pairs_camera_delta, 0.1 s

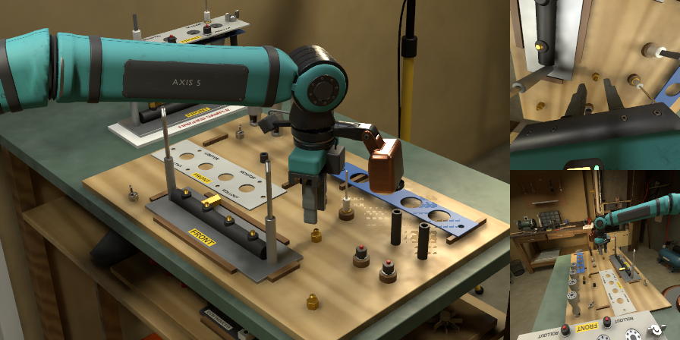R 96 63 1289, 4 87 48, 37 -46 80, 32. Camera 1608, -5 -87 -48

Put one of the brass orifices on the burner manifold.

position x=+2 y=+11 z=+5 rotation rx=+0.2 ry=+0.6 rz=-0.1
